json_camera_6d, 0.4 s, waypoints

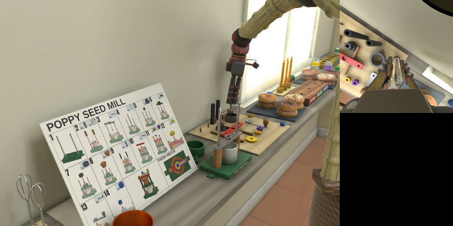R 281 -66 1484, -9 92 37, 5 -37 93, 22. Base. Camera 564, -1 -93 -36
{"arm": {"position": [0.281, -0.066, 1.484], "rotation": [-0.994, -0.105, 0.011, 0.049, -0.366, 0.929], "gripper": 0.022}, "base": [0.000, 0.000, 0.000]}

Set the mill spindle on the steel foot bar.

{"arm": {"position": [0.281, -0.066, 1.484], "rotation": [-0.994, -0.104, 0.011, 0.049, -0.365, 0.930], "gripper": 0.000}, "base": [0.000, 0.000, 0.000]}
